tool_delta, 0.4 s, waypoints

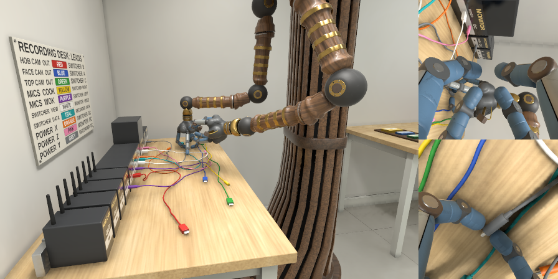R -138 437 1482, 0 100 -1, -100 0 -1, 16, tips 0 -19 162, 145 0 158, 0 17 161, -145 0 158. L -78 260 1184, -83 16 54, -48 -69 -54, 31, tips 0 25 179, 26 0 179, 0 -25 179, -25 0 179. Base. Camera 436, -1 25 97, 100 3 0

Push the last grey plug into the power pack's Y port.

R500499502500500500494t500504501i501500499m500497502r499500499 L500500500500500500501t500501500i501500500m500500500r500500500 B500500500
